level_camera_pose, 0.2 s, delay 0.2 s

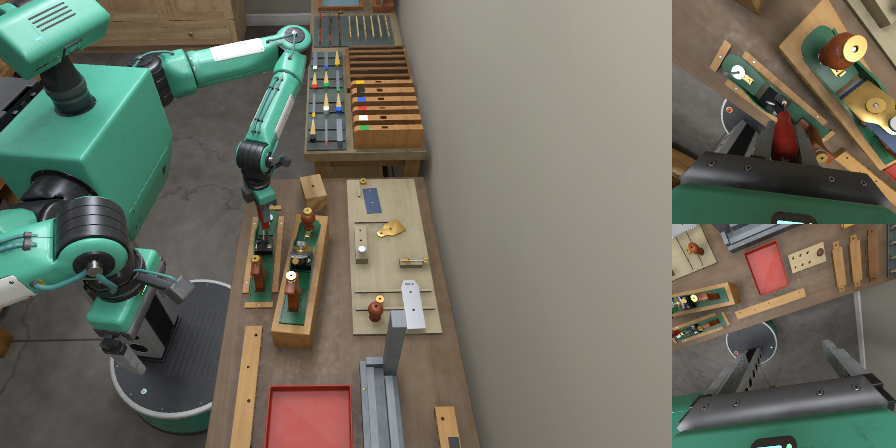R -274 593 316, 0 100 0, -12 0 -99, 110. L -212 935 848, -1 100 -1, 51 0 -86, 27. Base. Camera 1116, -1 76 65, 100 1 0
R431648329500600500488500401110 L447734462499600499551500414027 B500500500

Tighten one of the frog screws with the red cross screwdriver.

R432648329 L447734461498600500462500408000
